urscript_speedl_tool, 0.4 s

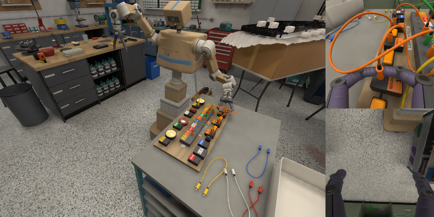R -342 330 1227, -1 100 -2, 80 0 -60, 126, tips 0 -74 146, 0 74 147. L 454 663 824, -29 46 -84, -94 3 34, 7, tips 0 12 129, 0 -11 130. Base. Camera 1551, 0 60 80, 100 0 0

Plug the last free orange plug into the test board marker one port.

speedl(in_tool([0.001, -0.002, 0.000, 0.00, 0.00, 0.00]), a=5) # right
rq_move(0) # right
set_thumb([0.000, 0.000, 0.000]) # right
set_index([0.000, 0.000, 0.000]) # right
speedl(in_tool([-0.006, -0.002, 0.003, 0.00, 0.00, 0.00]), a=5) # left
rq_move(215) # left
set_thumb([0.000, 0.069, 0.040]) # left
set_index([0.000, -0.095, 0.060]) # left
set_base([0.000, 0.000, 0.000])
